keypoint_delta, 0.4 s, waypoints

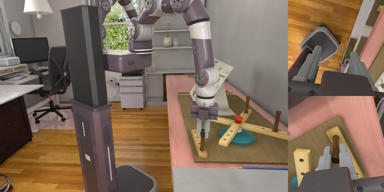R 214 369 664, 0 100 0, -93 0 37, 17. L -40 159 1515, 0 100 0, 100 0 -3, 56. Base. Camera 472, -1 30 95, 100 4 0

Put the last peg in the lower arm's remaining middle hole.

R512459502495500503506500499 L500500500500500500500500500 B500500500
